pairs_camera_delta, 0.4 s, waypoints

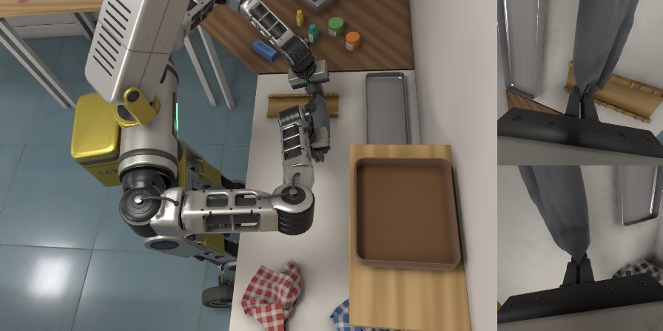R 201 -23 1271, 43 43 79, 90 -14 -42, 3. L 217 -222 1370, 44 43 79, -90 14 42, 5. Base. Camera 1222, -17 -45 -88

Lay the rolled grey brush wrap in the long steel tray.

R: position x=+0 y=+0 z=+0 grip=+2 | L: position x=+0 y=+0 z=+0 grip=+1 | base forward=+9 left=+0 turn_left=+1.1
